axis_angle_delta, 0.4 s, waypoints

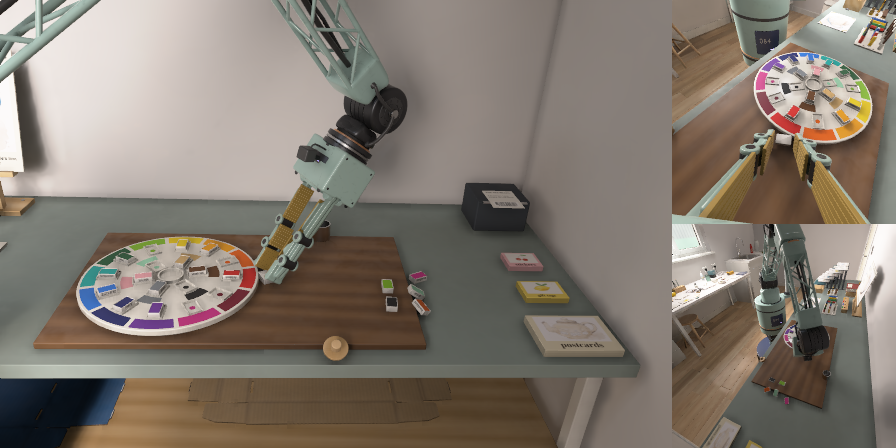R 709 -97 43, -53 23 -81, 40 92 0, 38. Base. Camera 68 -699 566, 72 53 -45, 61 -79 5

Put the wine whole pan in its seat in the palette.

position: 0.0 0.0 0.5; rotation: -0.31 -0.94 -0.15 0.1; gripper: 2.3
base: 0.0 0.0 0.0
